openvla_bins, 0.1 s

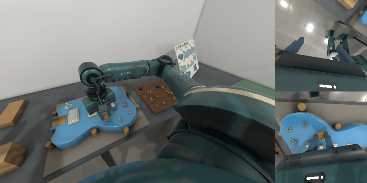R -145 107 420, 0 77 63, -73 43 -53, 23. L -440 166 -68, 0 78 63, 73 -43 53, 110. Base. Head -43 39. Camera 425, 0 -78 -63

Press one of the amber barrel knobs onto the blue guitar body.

128 130 129 128 128 128 1 128 128 128 128 128 128 255 128 128 128 128 128
